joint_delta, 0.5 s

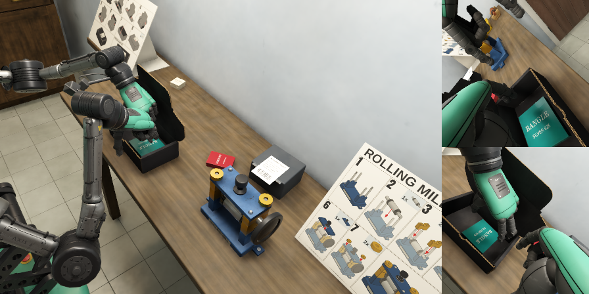R joints 47 32 -4 130 50 -113 23, 473 -201 973, -1 9 -100, 97 25 1, 56, tips 15 -1 124, 15 96 126, 6 44 74, -10 41 66, -21 39 60. L joints 78 10 -53 84 69 -79 -35, 552 -97 908, 21 1 -98, 1 100 1, 91, tips 15 6 124, 23 -99 125, 6 -100 125, -10 -40 63, -22 -40 57. Torso joints 170. Base. Camera 229 -797 1559, 49 53 -69, 78 -62 7

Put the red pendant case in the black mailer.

R500500500500500500500499t500500500i501500500m500500502r500500500l500500500 L505499503501503493504500t500500500i500499500m500500500r500500503l500500502 B500500500
